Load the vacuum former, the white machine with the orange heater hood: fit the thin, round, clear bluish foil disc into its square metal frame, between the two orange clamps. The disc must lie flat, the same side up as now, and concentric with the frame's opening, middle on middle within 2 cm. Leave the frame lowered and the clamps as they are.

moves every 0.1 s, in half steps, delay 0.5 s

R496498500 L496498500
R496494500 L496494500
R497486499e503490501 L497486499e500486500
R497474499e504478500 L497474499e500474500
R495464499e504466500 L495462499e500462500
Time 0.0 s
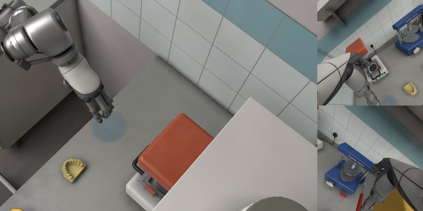C566 R417748235500600500576500435104t509490633i525612635m507613635r489613631e331714191 L471746358500600500424500565104t509510633i525388635m507387635r489387631e416756427

R495454499e503458501 L495452499e502456499
R496444500e502452503 L496444500e502448496
R496444500e503452505 L496442500e502448496
R497452499e504458502 L496450500e501452497
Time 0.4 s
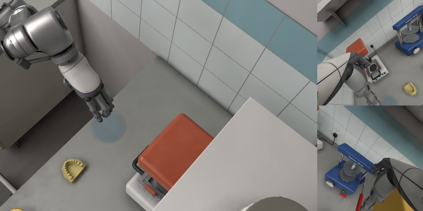C566 R417746235500600500576500435104t509490633i525612635m507613635r489613631e331713191 L471744359500600500424500565104t509510633i525388635m507387635r489387631e416755427

R497460499e504462500 L497458499e500458500
R497456499e504460502 L497456499e500456500
R496456500e503460501 L496456500e500458500
R496456500e503460501 L496456500e500458500
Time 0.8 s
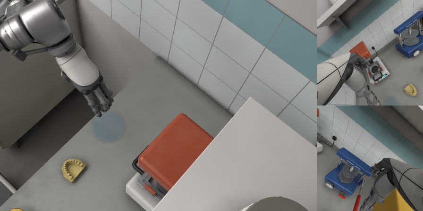C566 R416737235500600500576500435104t509490633i525612635m507613635r489613631e331704192 L471735358500600500424500565104t509510633i525388635m507387635r489387631e416746427

R496460500e504460500 L496460500e500460500
R495458499e503458501 L496456500e500456500
R496456500e503460501 L497454499e500456500
R496458500e504462502 L496456498e500458500
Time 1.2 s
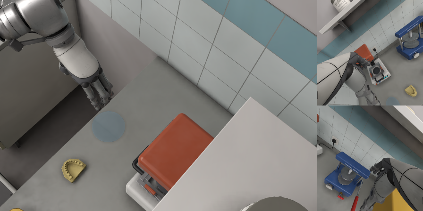C566 R417727235500600500576500435104t509490633i525612635m507613635r489613631e331694192 L471725358500600500424500565104t509510633i525388635m507387635r489387631e416736426

R497458499e504462502 L495458499e502460499
R496460498e504462500 L496460500e500460500
R496456500e504460500 L496456500e500458500
R496458500e504460500 L496458500e500458500
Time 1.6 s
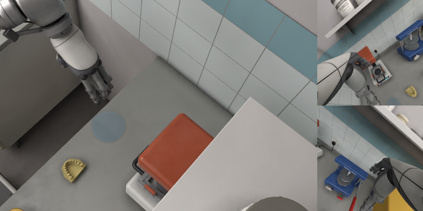C566 R417719235500600500576500435104t509490633i525612635m507613635r489613631e331685192 L471716359500600500424500565104t509510633i525388635m507387635r489387631e416727427

R496466500e504462500 L496466500e498462504
R495480499e503476498 L496478500e498474504
hold
hold
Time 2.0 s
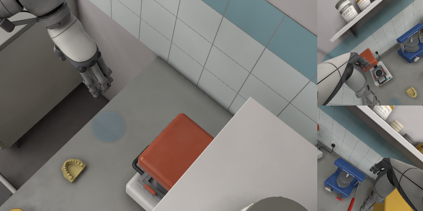C566 R417709235500600500576500435104t509490633i525612635m507613635r489613631e331677192 L471707359500600500424500565104t509510633i525388635m507387635r489387631e416718426

hold
hold
hold
L493514504498500497500t500499500r500501500
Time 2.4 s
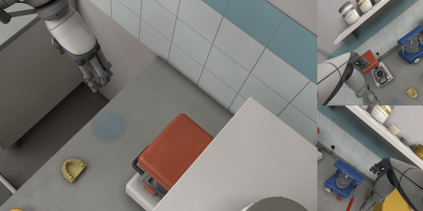C566 R416703235500600500576500435104t509490633i525612635m507613635r489613631e331669191 L471701359500600500424500565104t509510633i525388635m507387635r489387631e416711427

L490534511497498495500i500502500m500502500r500502500
L490554518495498491500t500496501i500503501
L489572525494498490500t500498500i500501500
L488588531491496489500i500501500m500502500r500502500
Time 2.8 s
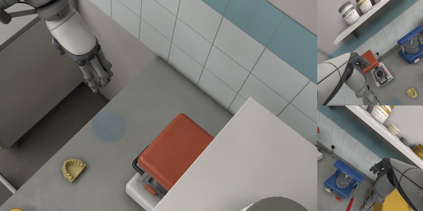C566 R417703234500600500576500435104t509490633i525612635m507613635r489613631e331669191 L471701359500600500424500565104t509510633i525388635m507387635r489387631e416711427

L488594531490496487500t500499500i500502500e444608531
L485598530489496486500t500496501r500502500
L485600530490496487500t500498500i500502500m500502500r500502500
L487598529492498486500t500497500m500501500
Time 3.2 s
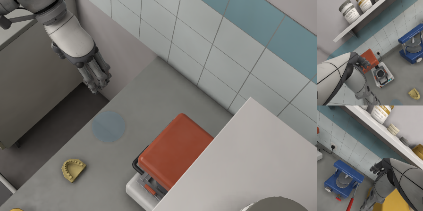C566 R416703234500600500576500435104t509490633i525612635m507613635r489613631e331669191 L470708360504600498424504564103t509508633i525390635m507389635r489388631e413719430

R497498499 L487600529492498486500t500493501i500504501m500502500r500502500
L487600529490496487500t500501500i500501500m500501500
L488600531490496487500t500501500i500501500m500502500r500502500
L488600531492496486500t500501500i500499500m500501500r500502500
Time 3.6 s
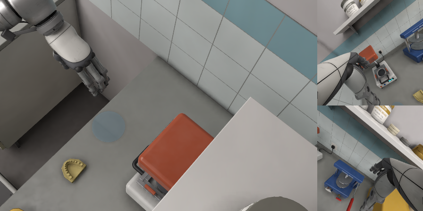C566 R417703235500600500576500435104t509490633i525612635m507613635r489613631e331669191 L469731368514598490423518561098t510505634i525392635m506391635r489391631e402743436

L489600528492496486500t500493500i500502500m500502500r500503500
L489602528490496487500t500499500i500502500m500503500r500502500
L491602527490496487500t500496500i500503500r500502500
L491602527492496486500t500502499i500499499m500501500e419572432
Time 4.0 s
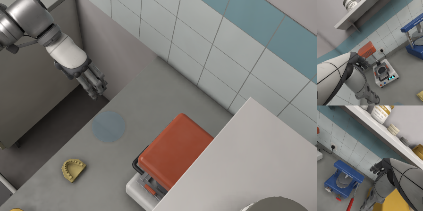C566 R417703235500600500576500435104t509490633i525612635m507613635r489613631e331669191 L467753374524596483424530557092t510502634i525395636m506392635r489393631e385767436

L491602527492496486500t500502500i500499500r500502500e425562431
L489602525492496486500t500496500i500503500m500503500e430552435
L491602524491496485500t500499500i500502500m500502500r500502500e439542441
L491602524490496487500t500499500i500501500m500501500e448532445
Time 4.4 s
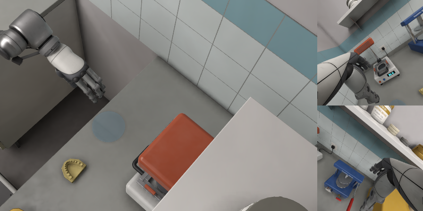C566 R417703235500600500576500435104t509490633i525612635m507613635r489613631e331669191 L466775380534591477426541553088t510499634i525396636m506395635r489395631e365789427

L493604523490496487500t500491500i500505500m500504500r500502500e460526449
L494604520492496486500t500500499i500502500m500503500e469524453
L496602516492496486500t500495500i500503500m500502500r500502500e476512472
L498592513493496488500t499504499m500501500e483496499
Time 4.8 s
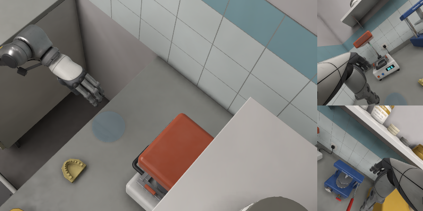C566 R417703235500600500576500435104t509490633i525612635m507613635r489613631e331669191 L465797385544585472429552548085t511498634i525397636m506397635r489397631e348802413

L497580511494496490500t500501500i500501500m500502500r500502500e493498500
L498564508t500498500m500501500r500502500
L500550504499500498500t500500501i500501500m500501500
L500534500t500501500
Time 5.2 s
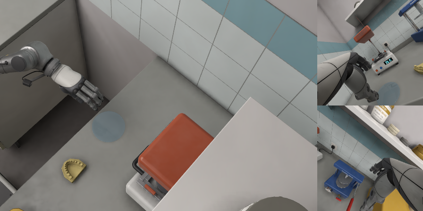C566 R417703235500600500576500435104t509490633i525612635m507613635r489613631e331669191 L465820389554578467434563541077t511494634i525401636m506400635r489399631e339808401

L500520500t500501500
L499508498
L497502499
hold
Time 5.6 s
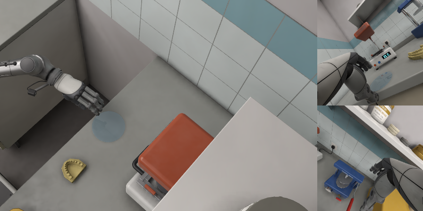C566 R417703235500600500576500435104t509490633i525612635m507613635r489613631e331669191 L465836391559573465437568537077t511495634i525402636m506402635r489401631e337809399

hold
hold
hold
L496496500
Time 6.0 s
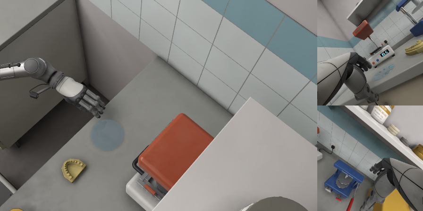C566 R417703235500600500576500435104t509490633i525612635m507613635r489613631e331669191 L466840391559573465437568537077t511495634i525402636m506402635r489402631e338810398

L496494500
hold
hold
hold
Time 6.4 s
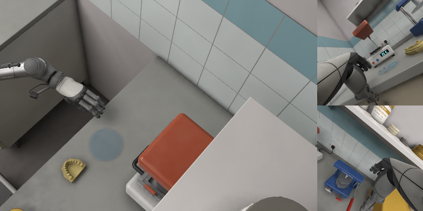C566 R417703235500600500576500435104t509490633i525612635m507613635r489613631e331669191 L466841391559573465437568537077t511495634i525402636m506402635r489402631e338810398

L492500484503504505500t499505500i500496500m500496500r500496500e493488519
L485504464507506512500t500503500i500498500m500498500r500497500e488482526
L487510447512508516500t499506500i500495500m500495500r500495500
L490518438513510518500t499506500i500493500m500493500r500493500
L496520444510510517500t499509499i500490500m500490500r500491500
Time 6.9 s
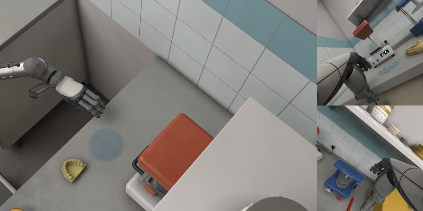C566 R417703235500600500576500435104t509490633i525612635m507613635r489613631e331669191 L465840391559573465437568537077t511495634i525402636m506402635r489402631e338810398

L503518458507506512500t499508499i500495500m500491500r500492500
L511522472504504507500i500496499m500495500r500495500
L512528481r500497500
L509526488
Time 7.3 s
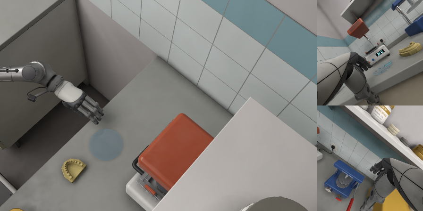C566 R417703235500600500576500435104t509490633i525612635m507613635r489613631e331669191 L463842385552579467434561543084t510499634i525399636m506399635r489398631e337808401

L503522493
L501516497
L498512501
L486508511i501496499
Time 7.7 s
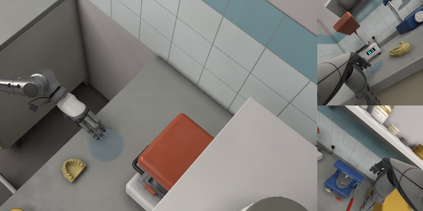C566 R417703234500600500576500435104t509490633i525612635m507613635r489613631e331669192 L464846376543585469431553549102t509509633i525391636m506389635r489389631e340809401

L473506521
L463504532i500498499
L456502536
L453500538i500502501m500504501
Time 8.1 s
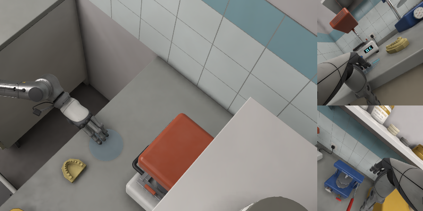C566 R417703235500600500576500435104t509490633i525612635m507613635r489613631e331669191 L466852373542585469431552550104t509510633i524391636m506388635r489387631e343810399

L453500538m500505501
L457500538m500505501
L463500532i500503501m500506501
L476490519
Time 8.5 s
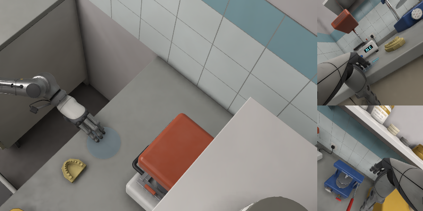C566 R417703234500600500576500435104t509490633i525612635m507613635r489613631e331669192 L463853376542585469431553550104t509510633i525386634m507385635r489387631e339808401

L488478507500500500500t500498501i500503501m500504501r500502500
L498474501498500497500t500493502i500504501r500505500
L500478500497500495500t500489503i500505502m500501500r500505500
L501488497495500491500t500489502i500505501
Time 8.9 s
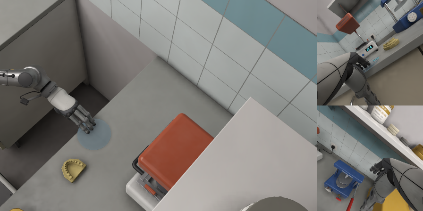C566 R416703235500600500576500435104t509490633i525612635m507613635r489613631e331669192 L453853385543585469431553550104t509510633i525386634m507385635r489387631e331805404

L500496496494500490500t500503499i500502500e502504492
L501502497491500489500t500504498i500499499m500504500r500503500
L502502499491500489500t500503498i500497498r500505500
L501502497490500487500i500500498m500504500r500505500
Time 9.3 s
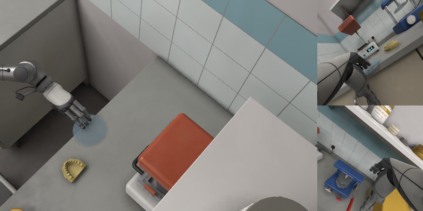C566 R417703235500600500576500435104t509490633i525612635m507613635r489613631e331669192 L450851387543585469431553550104t509509633i525389635m507390636r489388631e328803405

L499502498492500486500t501496500i500502498m500504500r500505500
L499502498489500486500t501495500m500504500r500505500
L499502498489500486500t501495500i500504499m500504500r500505500
L501502497489500486500t501496500m500504500r500504500
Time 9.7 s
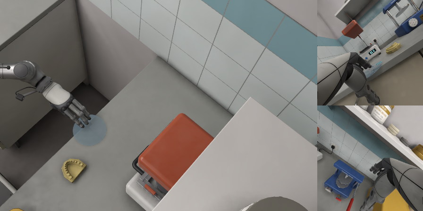C566 R417703235500600500576500435104t509490633i525612635m507613635r489613631e331669191 L451849386549580465435560547093t510503635i525397638m507391636r489393631e328804403

L502502499491500485500t501495500i500504500m500504500r500505500
L502502499488500484500t501495500i500504500m500504500r500504500
L499500498489500486500t501495500m500505500r500505500
L499498498489500486500t501495500i500504500m500505500r500504500
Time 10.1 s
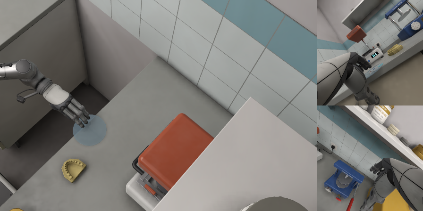C566 R417703235500600500576500435104t509490633i525612635m507613635r489613631e331669191 L452849386556572459442569542086t510500634i524400636m507397636r489399631e330808398

L501498497491500485500t501495500i501504500m500506500r500505500
L501498497491500485500t501495500m500505500r500504500
L501494497489500486500t501496500i500504499m500505499r500505500
L500492500490500487500t501496500i500504499m500505499r500504500
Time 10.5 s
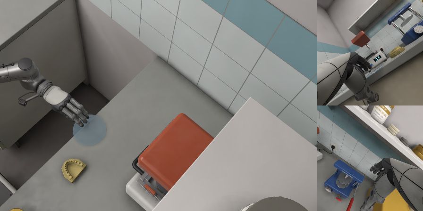C566 R417703235500600500576500435104t509490633i525612635m507613635r489613631e331669191 L453850385564562454450579536075t511494634i524404636m507402636r489405631e333812392

L499492498493500488500t501496500i500505500m500505500r500505500
L499492498493500488500t501496500i500505500m500505500r500504500
L499494498491500489500t501496500i500505500m500505500r500505500
L500492500492502491500i500505500m500505500r500505500
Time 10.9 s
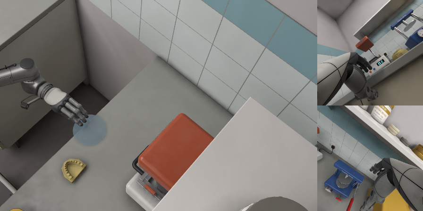C566 R417703235500600500576500435104t509490633i525612635m507613635r489613631e331669191 L454849385570550450459586530064t512488634i525409636m506408636r489411631e337815387

L500492500496502493500t501495500i500506500m500506500r500505500
L501492497498500497500t501493500i500508500m500508500r500507500
L499492498t502490500i500510500m500510500r500505500e498500504
Lt502490500i500509500m500505500r500505500
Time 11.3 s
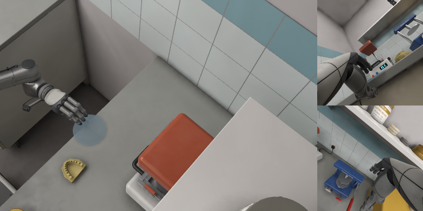C566 R417703235500600500576500435104t509490633i525612635m507613635r489613631e331669191 L454847384575540447467591524053t513484634i525414635m506414635r489416631e340816384

Lt501496500i500504500m500505500r500505500
L497498499t500498500i500503500m500503500
Lt500501500i500499500m500501500
Lt500497500i500502500
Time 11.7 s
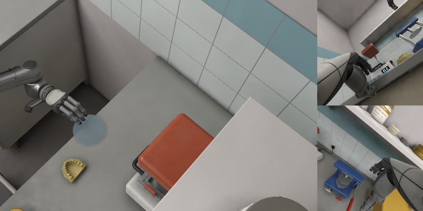C566 R417703235500600500576500435104t509490633i525612635m507613635r489613631e331669191 L455846384576535445472594521043t514480634i525420635m506420635r489421631e342817383

Lt500500501i500501500m500502500r500501500
Lt500497500i500504500m500505500r500505500
Lt501496500i500504500
Lt501495500i500504500m500505500r500505500
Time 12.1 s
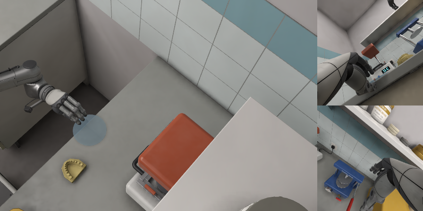C566 R417703235500600500576500435104t509490633i525612635m507613635r489613631e331669192 L455846384576534445472594520025t515470634i525429635m506429635r489429631e342817384

Lt501496500i500504500m500505500r500505500
Lt501496500i500504500m500505500r500505500
Lt501496500i500504500m500505500r500505500
Lt501496500i500504500m500505500r500505500
Lt501496500i500505500m500505500r500505500
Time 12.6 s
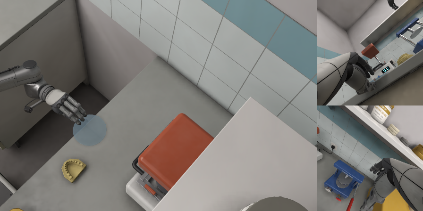C566 R417703235500600500576500435104t509490633i525612635m507613635r489613631e331669191 L455846384576534445472594520019t515468634i525433635m506433635r489433631e342817384

Lt501496500i500505500m500505500r499504500
Lt501496500i500505500
Lt500499500i500501500m500501500r500503500
Lt500494498i499502499m500501499r500503500
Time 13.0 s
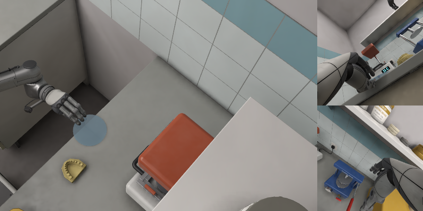C566 R417703235500600500576500435104t509490633i525612635m507613635r489613631e331669191 L455846384576534445472594520009t516463634i525438635m506439635r489439631e342817384

Lt501490496i499504498m500503498
Lt501488496i499505498
Lt501488496i499506498m500505498r500503499
Lt501489497
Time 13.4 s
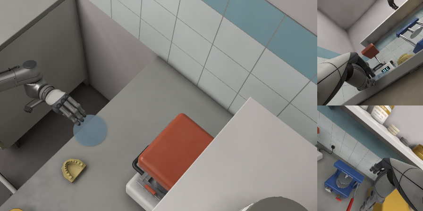C566 R417703235500600500576500435104t509490633i525612635m507613635r489613631e331669191 L455846384576534445472594520001t517460635i525443636m506443636r488444631e342817384

Lt501489497
Lt501489496
Lt501489496
L499488498t501489496
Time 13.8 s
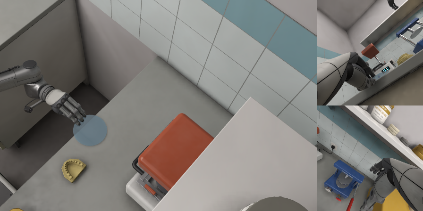C566 R417703235500600500576500435104t509490633i525612635m507613635r489613631e331669191 L455846384576534445472594520000t517459634i525443635m507443635r488446632e342817384

L501476497t501489496
L502458496t501489496m499503498
L506442494501502497500t501489496
L513424490t500489497
L520412483502500499500t500490497e487490517
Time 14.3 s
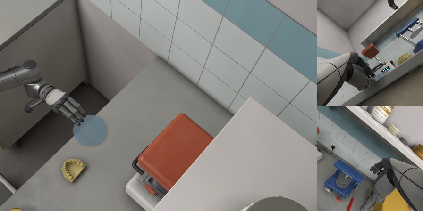C566 R417703235500600500576500435104t509490633i525612635m507613635r489613631e331669191 L455846384576534445472594520000t517459634i525443635m507444636r488447632e342817384

L529406478503500498500t500490497e493490523
L536404474t500490497i498507497e508492525
L546408468t500490497e523496523
L555416464501500497500t500490497e536496525
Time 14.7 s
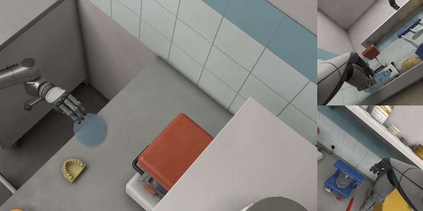C566 R417703235500600500576500435104t509490633i525612635m507613635r489613631e331669192 L456838383576534445473594521000t517458634i525443635m506445635r488447631e339816385

L563426457502500496500t500490497e551498525
L569434451t500490497e561498524
L574446445501500497500t500490497e571498517
L578456443502500496500t499491497e580498512
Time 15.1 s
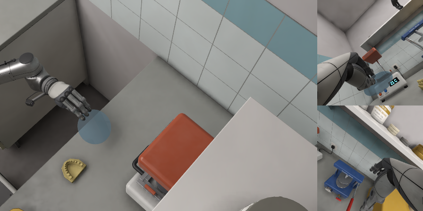C566 R417703235500600500576500435104t509490633i525612635m507613635r489613631e331669192 L463818379576535445473594523000t517458634i525443636m506445635r488447631e338814389

L581466441502500496500t499491497e586498504
L582476439t499491496e588498495
L584488437502500499500t499491496e591500484
L583496436503500498500t499491497e592500474
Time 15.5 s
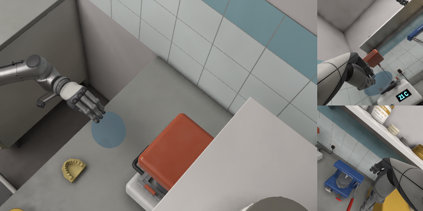C566 R417703235500600500576500435104t509490633i525612635m507613635r489613631e331669192 L476803370576535445474594524000t517457634i524443635m506445635r488447631e348813395

L582504434503500498500t499490497m500502499e590500464
L580512435t499490497e587500454
L573518439502500499500t499490497e578500448
L563520445503500498500t499491497e568500447
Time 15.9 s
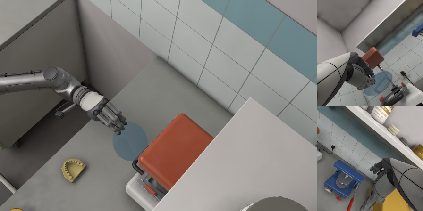C566 R417703235500600500576500435104t509490633i525612635m507613635r489613631e331669191 L494795357576534445476594525000t517457634i524443635m506445635r488447631e365813397

L547522458t498491497e553498452
L534520468t498491497e541498459
L521516478t498490497e529498471
L514512484t498491497r500502499
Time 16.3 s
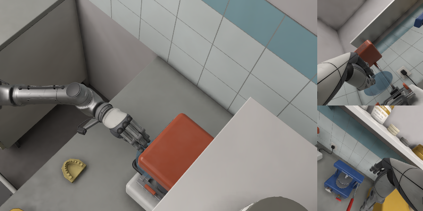C566 R417703235500600500576500435104t509490633i525612635m507613635r489613631e331669191 L512796343576534445478594526000t517458634i524443635m506445635r488447631e384813389

Lt498491496
L501498497t498491496
L497498499t498491497
Lt498491497
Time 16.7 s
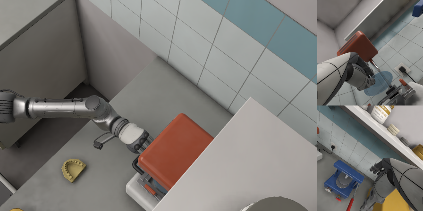C566 R417703234500600500576500435104t509490633i525612635m507613635r489613631e331669191 L523800335576534445479594528000t517458634i524443635m506445635r488447631e395813379

Lt498491497
Lt497490497
L498500501503502498500t497490497
L498510504509504495500t497491497
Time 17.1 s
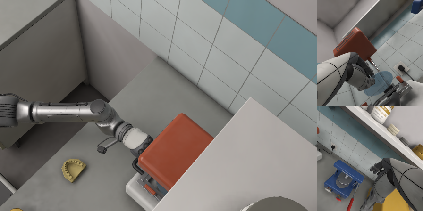C566 R417703235500600500576500435104t509490633i525612635m507613635r489613631e331669191 L526803332576534445478594528000t517458633i524443635m506445635r488448631e397813377

L496518505510504497500t497491497
L493520504509502504500t497491497
L493516504511500510500t497491497
L494514501513500518500t497491497
L494512501515500521500t497490497
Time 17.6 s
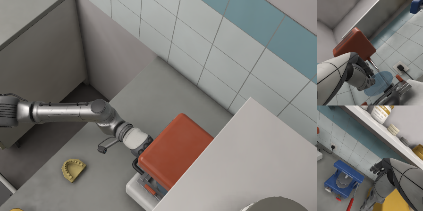C566 R417703235500600500576500435104t509490633i525612635m507613635r489613631e331669191 L526803332576534445480593530000t517458634i524443635m506445635r488448631e397813377

L497512502516500523500t497490497i499506498
L498510501515500521500t497490497
L497506499513500518500t497489496e525452560
L496502498510500513500t497488496
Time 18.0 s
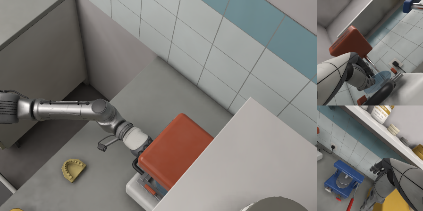C566 R417703235500600500576500435104t509490633i525612635m507613635r489613631e331669191 L526808333574541447476590537000t517458634i524443635m506445635r488448631e397812380

Lt497488496r501501500
Lt497488496m500503499
Lt497488496
Lt497488496i500505498
